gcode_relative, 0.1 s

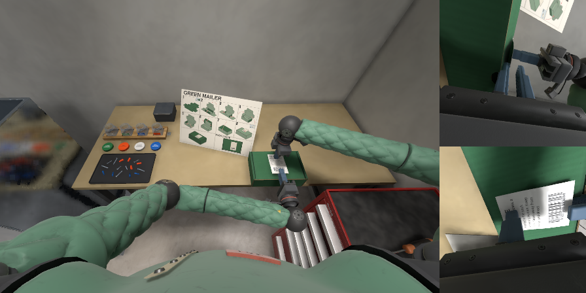R 605 -303 91, 0 0 -100, -100 3 0, 0. L 511 -300 95, 100 -3 -9, 9 0 100, 13. Base. Head -2 52. Camera 137 -9 792, 61 -2 -79, -4 -100 0

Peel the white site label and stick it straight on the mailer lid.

T1 G91 G1 X0.0 Y-0.2 Z-0.6 A0.0 B0.0 C0.0 S0.2
T2 G91 G1 X-2.0 Y0.1 Z0.6 A0.0 B0.0 C0.0 S15.3
